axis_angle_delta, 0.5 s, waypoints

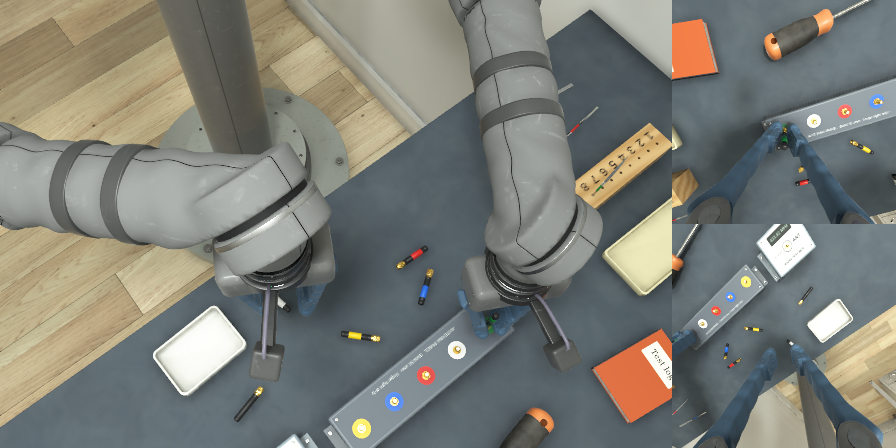R 620 -129 157, 0 0 -100, -34 -94 0, 22. L 733 82 47, 10 -2 -99, -32 -95 -1, 6. Camera 801 -167 821, -33 18 -93, 48 88 0

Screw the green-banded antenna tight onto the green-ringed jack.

right position: 0.0 0.0 0.0
left position: 0.0 0.0 -0.3; rotation: 0.11 -0.03 -0.99 58.1; gripper: 0.0
